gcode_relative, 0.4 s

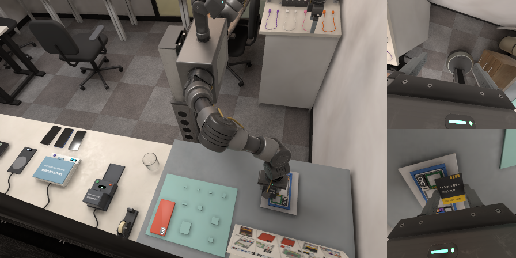R 442 -552 65, -1 -1 -100, -100 2 1, 58. L 560 303 301, 0 0 -100, 0 -100 0, 110. Base. Camera 364 -984 1128, -26 52 -81, 96 25 -14

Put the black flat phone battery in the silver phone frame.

T1 G91 G1 X39.6 Y26.7 Z-14.6 A0.0 B0.0 C0.0 S54.9
